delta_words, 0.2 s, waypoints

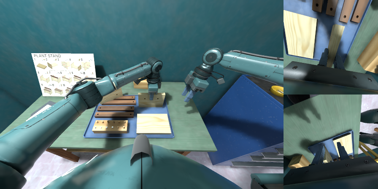R 230 359 342, -23 97 -10, -10 -13 -99, 40. L 58 419 399, 1 100 0, 0 0 100, 18. Base. Head 0 45. Camera 519, 0 71 71, 100 0 0

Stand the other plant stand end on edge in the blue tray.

R left 6 up 2 near 1 tipnear 3 cw 3 tipleft 4 L left 1 up 23 near 3 ccw 1 tipright 1 close 17
